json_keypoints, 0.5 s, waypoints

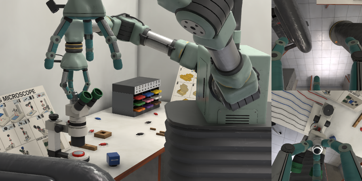R 531 -117 308, 1 0 -100, -59 -81 0, 25, tips 0 -20 146, 19 10 146, -16 10 146. L 427 421 505, -1 0 -100, 0 -100 0, 142, tips 0 82 147, 71 -41 147, -71 -41 147. Base. Camera 317 1349 638, 0 -98 -21, -100 0 2
{"right": {"points": [530.3, -117.2, 428.4, 544.0, -99.0, 308.5, 517.9, -135.1, 308.3], "thumb": [0.0, -19.9, 146.4], "index": [19.4, 10.3, 146.3], "middle": [-16.4, 9.6, 146.4]}, "left": {"points": [427.9, 421.1, 625.1, 426.7, 340.3, 505.0, 426.7, 502.4, 505.2], "thumb": [0.0, 82.0, 146.6], "index": [71.1, -41.1, 146.5], "middle": [-71.1, -41.0, 146.5]}, "base": [0.0, 0.0, 0.000]}

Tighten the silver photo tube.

{"right": {"points": [531.0, -117.5, 429.4, 545.7, -120.8, 309.4, 516.7, -115.4, 309.3], "thumb": [0.0, -9.9, 141.6], "index": [6.5, 4.6, 140.4], "middle": [-4.7, 2.7, 140.5]}, "left": {"points": [427.6, 420.4, 625.3, 426.4, 339.8, 505.0, 426.4, 501.9, 505.6]}, "base": [0.0, 0.1, 0.000]}
